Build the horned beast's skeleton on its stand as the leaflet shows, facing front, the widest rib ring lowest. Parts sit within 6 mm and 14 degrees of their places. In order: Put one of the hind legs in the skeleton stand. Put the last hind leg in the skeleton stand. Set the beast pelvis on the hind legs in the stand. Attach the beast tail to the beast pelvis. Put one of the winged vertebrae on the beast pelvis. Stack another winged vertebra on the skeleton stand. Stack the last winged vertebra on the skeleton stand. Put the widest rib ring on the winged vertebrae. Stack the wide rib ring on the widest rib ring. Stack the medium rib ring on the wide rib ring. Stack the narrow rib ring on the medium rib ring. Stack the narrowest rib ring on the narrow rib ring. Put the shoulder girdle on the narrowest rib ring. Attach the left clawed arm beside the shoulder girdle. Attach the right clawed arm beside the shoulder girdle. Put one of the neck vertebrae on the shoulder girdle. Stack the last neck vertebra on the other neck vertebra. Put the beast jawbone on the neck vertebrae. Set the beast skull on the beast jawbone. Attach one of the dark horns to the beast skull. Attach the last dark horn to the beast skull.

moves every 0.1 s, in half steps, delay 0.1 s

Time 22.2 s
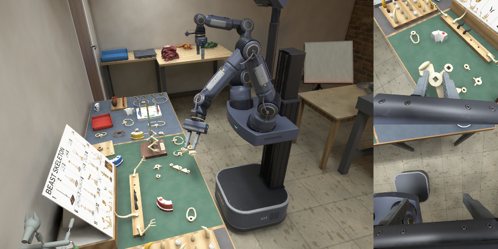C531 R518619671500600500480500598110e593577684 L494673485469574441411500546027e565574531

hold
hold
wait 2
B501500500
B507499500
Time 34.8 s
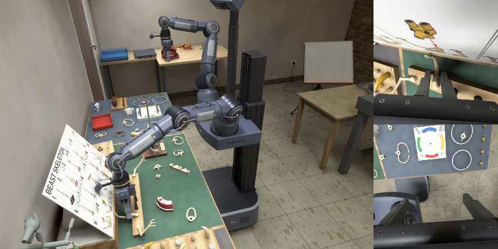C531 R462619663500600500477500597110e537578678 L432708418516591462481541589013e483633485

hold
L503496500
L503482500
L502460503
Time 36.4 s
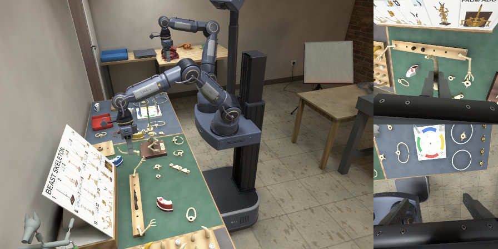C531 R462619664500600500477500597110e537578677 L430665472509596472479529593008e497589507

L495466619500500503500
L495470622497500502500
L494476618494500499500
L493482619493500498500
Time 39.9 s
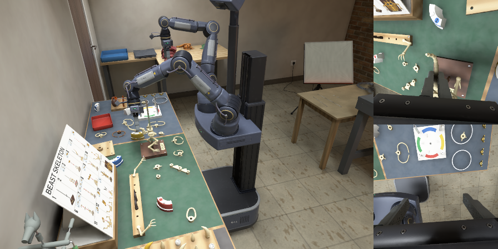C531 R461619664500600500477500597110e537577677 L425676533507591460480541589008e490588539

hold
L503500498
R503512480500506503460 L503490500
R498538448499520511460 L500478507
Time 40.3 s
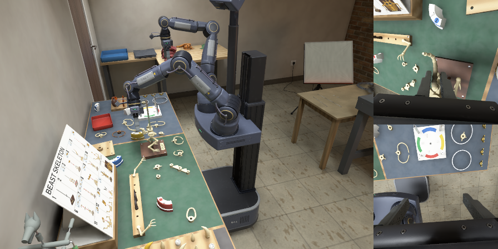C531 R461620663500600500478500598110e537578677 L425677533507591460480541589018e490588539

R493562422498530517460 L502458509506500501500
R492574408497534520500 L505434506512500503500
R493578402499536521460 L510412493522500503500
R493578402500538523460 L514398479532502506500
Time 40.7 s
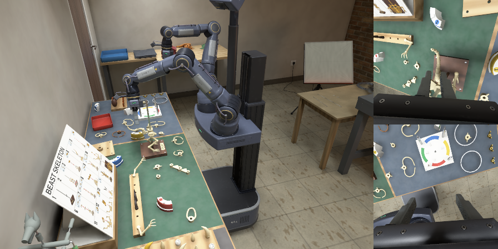C531 R459634646488599501500500600074e538578678 L426666534506594466479535591018e493585537

R492578400503538523468 L526396465536500508500
R493578402504538522500 L538402458535500506500
R494576406504538522500 L552414453528500504500
R493578405504538522500 L567424446521500504500
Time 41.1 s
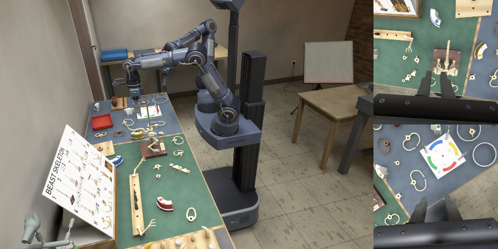C531 R458651626473596510529499596035e531574672 L432644527501600491479509597018e507577524

R494578404506538521500 L582436442514500502500
R496576405509536518500 L589450442507500500500
R494578406511536517500e391496344 L592460440
R495578408512538519500 L598466437
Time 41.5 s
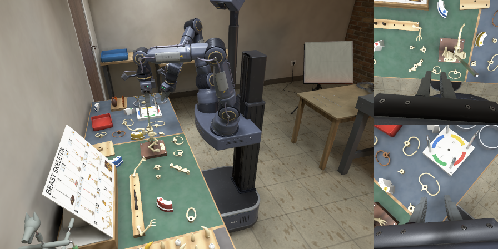C531 R456669605465590525555499584035e507569651 L449631514499600500479500598018e526571514

R497578407512538519500 L602470439
R498578408512538516500 L603474444
R496578412514538515500 L603476444
R496580415515538513500 L606478444
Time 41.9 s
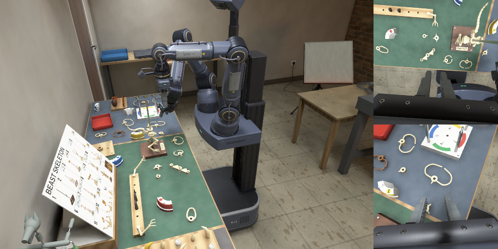C531 R455686585464582545577499564035e490576612 L471625501499600500479500598018e547570509

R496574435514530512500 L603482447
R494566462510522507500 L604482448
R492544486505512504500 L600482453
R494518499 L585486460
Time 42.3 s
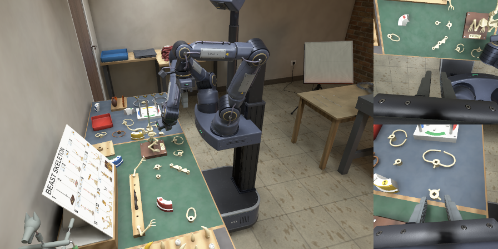C531 R453701573470574560589499546035e485594585 L494621488499600500479500598018e567572508

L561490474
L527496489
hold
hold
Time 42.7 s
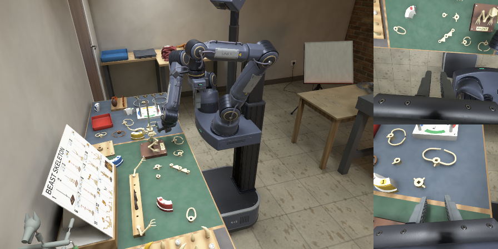C531 R453703573469574560589500546035e485597583 L504619483500600500479500598018e577575510

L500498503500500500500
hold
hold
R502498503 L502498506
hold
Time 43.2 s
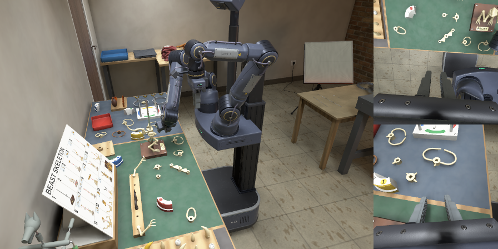C531 R453703572469574560589500546035e485596583 L504619483500600500479500598018e577575510

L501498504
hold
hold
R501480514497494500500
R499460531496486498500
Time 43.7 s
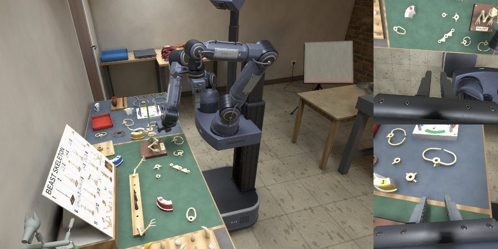C531 R453702573469574560589500546035e485596583 L504619483500600500479500598018e577575510

R489456564495476496500e504438578
R480460593491468494500e501432603
R476464607491466494500e507434615
R475464609492464493500
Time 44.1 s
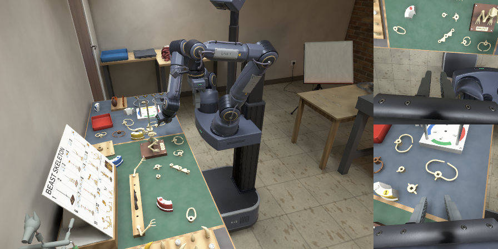C531 R450694585462578550580500560035e486584599 L504619483500600500479500598018e577575510

R477468605494466492500
R478466610494466492500
R478466610494466492500
R479466607496466491500
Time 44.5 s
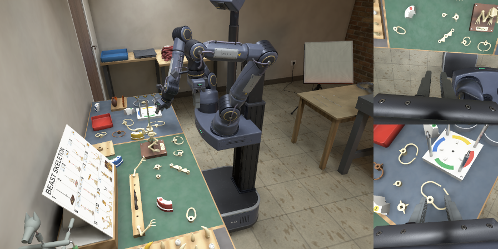C531 R445687609455583534560500580035e491573627 L504619483500600500479500598018e576575510

R479466607496466491500
R477466605496466491500
R480468599498468491500
R482472589500470493500
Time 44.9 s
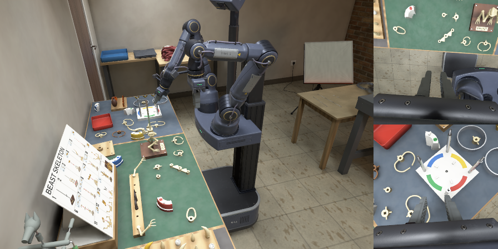C531 R440680632455587518538500593035e506570654 L504619484500600500479500598018e576575510

R485476582500472493500
R486478577500474493500
R486478577500474493500
R486480577500472493500
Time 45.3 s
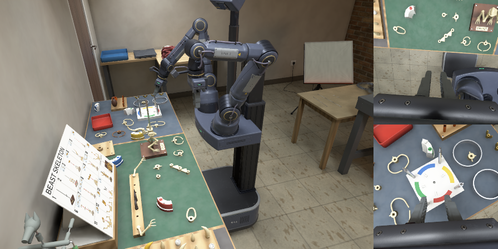C531 R436674651457590508518500598035e518570663 L504619484500600500479500598018e576575510

R486482577501472492500
R486484577502472493500
R486494581501468494500
R487506585501466494500
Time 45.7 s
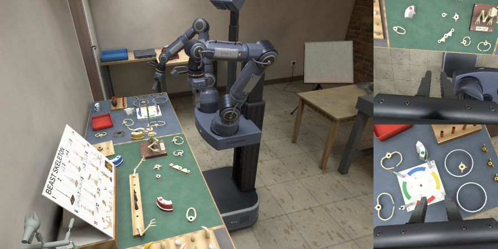C531 R433670668461592499498500600035e519570663 L504619484500600500479500598018e576575510

R484520581500464497500
R475540567498464507500
R469556559496464518500e422532530
R463564556493462523500
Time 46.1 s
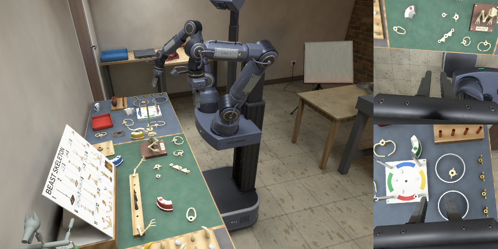C531 R429675685464592488472501596035e504572662 L504619484500600500479500598018e577575510

R456568561488460527500
R448572557483458531500
R445574550483460531500
R451566528487470523500
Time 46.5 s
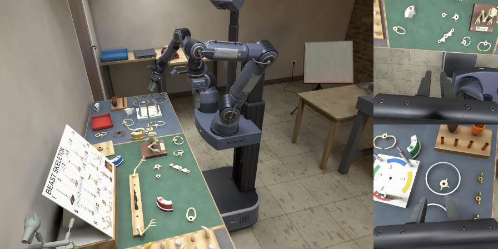C531 R419690698453582468446502584035e486587677 L504619484500600500479500598018e577575510

R462556499493484513500
R475534484
R490512487
hold
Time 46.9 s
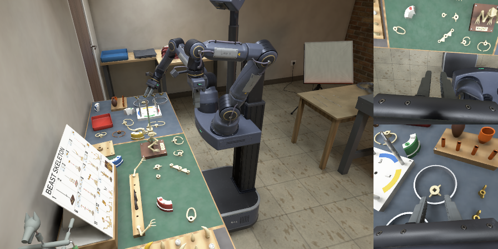C531 R410703701450575456434500575035e478603687 L504619484500600500479500598018e577575510

hold
hold
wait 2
R500498497
hold
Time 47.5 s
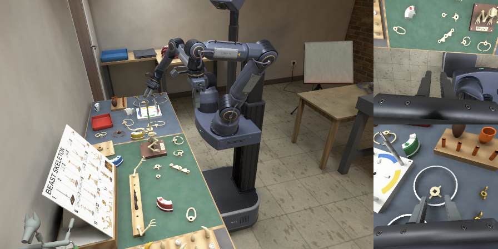C531 R410703700450575456434500575035e478603687 L504619484500600500479500598018e576575510

hold
R500500497
R491514484
R477530473498502501500
R473538471
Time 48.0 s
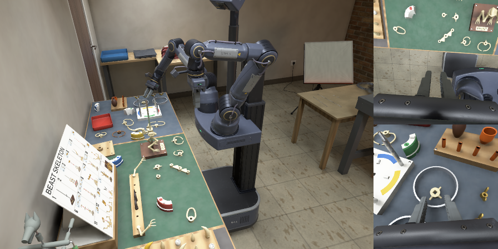C531 R409704699450575456434500575035e477603687 L504619484500600500479500598018e576575510

R476538475
R486522485
R494508492500500500465
hold
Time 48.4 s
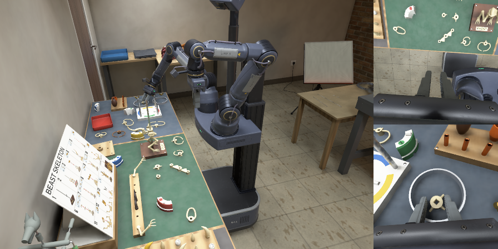C531 R404712694449574456435500576035e473608687 L504619484500600500479500598018e576575510

hold
hold
hold
hold
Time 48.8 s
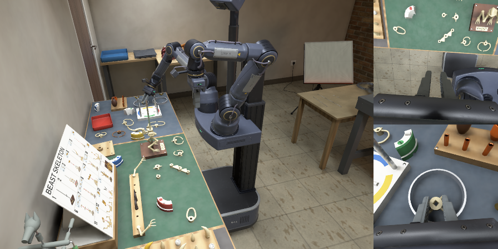C531 R403712693449574456435500576025e472609687 L504619484500600500479500598018e576575510

R501492502
R502466499
R501438492500498500500
R500420467500488500500
R501414439500478500500
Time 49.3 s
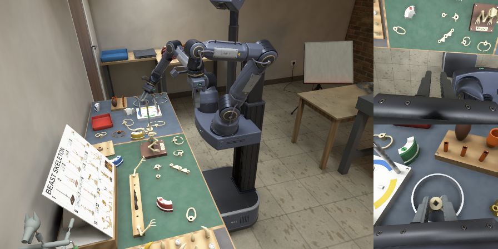C531 R403705693449574456434500576025e474604685 L504619484500600500479500598018e576575510

R499418420500474500500
R498422408500470500500e510456457
R500428404500468500500e507462457
R501434406500470500500
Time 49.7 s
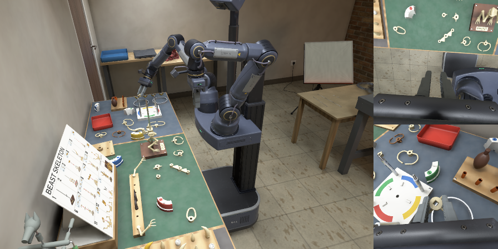C531 R403687677459574447421500562025e478593676 L504619484500600500479500598018e576575510

R499436403500470500500
R499438403499470498500
R499436400497470500500
R500438402498472501500
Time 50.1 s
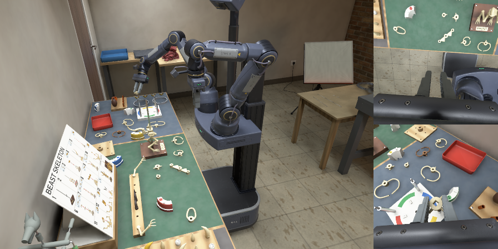C531 R402673655472575439409500542025e480587669 L504619484500600500479500598018e576575510

R499440403500472500500
R499442403500474500500
R499442400500474500500
R500444404500474500500
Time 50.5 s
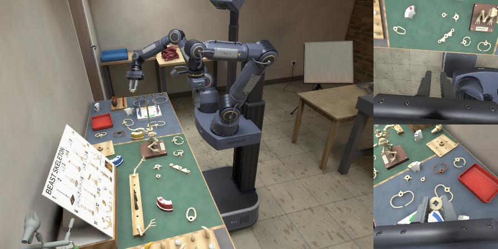C531 R401660634486574435402500522025e480583663 L504619484500600500479500598018e577575510

R500452414498476501500
R501462432498482501500
R501476462
R501492489500498500500
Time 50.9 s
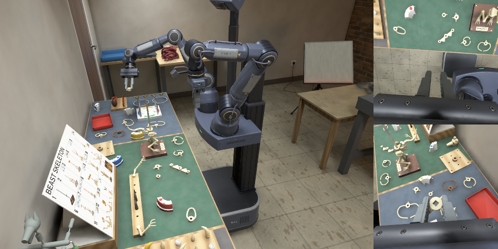C531 R401650615497574433400500505025e478583657 L504619484500600500479500598018e577575510

hold
hold
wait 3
R502500503
hold
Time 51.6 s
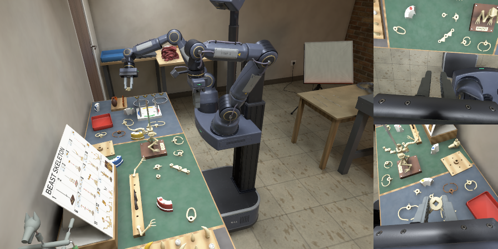C531 R401649613498574433400500504025e477583656 L504619484500600500479500598018e577575510

hold
hold
B498498504
B494493517
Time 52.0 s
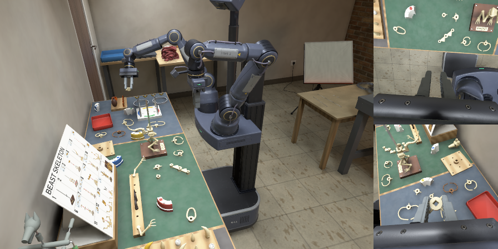C531 R401649614498574433400500504025e477583657 L504619484500600500479500598018e577575510

B488485533
B483477549
B479473559
B478470565
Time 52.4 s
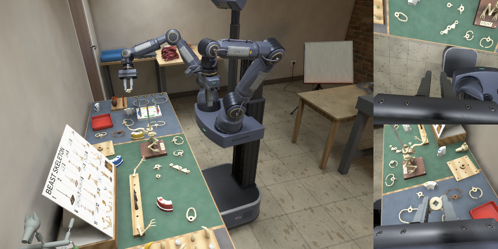C531 R403649605505575434400500492025e475583657 L520619487500600500467500595018e587575519

B478471563
B480473559
B484479547
B489486533
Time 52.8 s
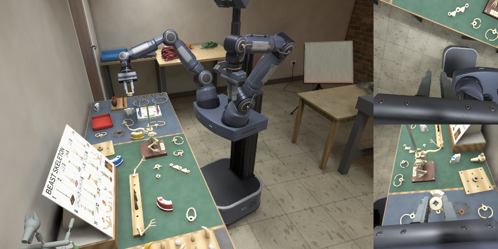C531 R408649592518574436403500474025e469583655 L545619498500600500451500587018e605575542

B494493516
B497496510
B496492520
B493484537
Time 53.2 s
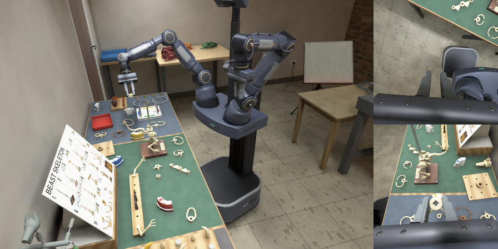C531 R410649587521575437405500468025e467583654 L552619501500600500446500584018e611575551

B490477550
B487472561
B487471565
B487471564
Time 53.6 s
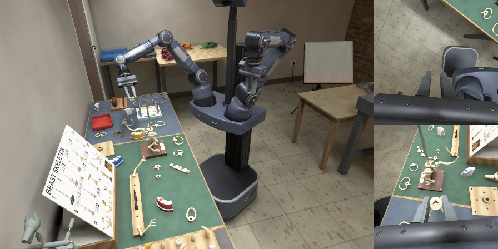C531 R415649575531574441412500453025e461583651 L569619513500600500433500574018e618575569

B489475557
B491480547
B494486532
B497493515
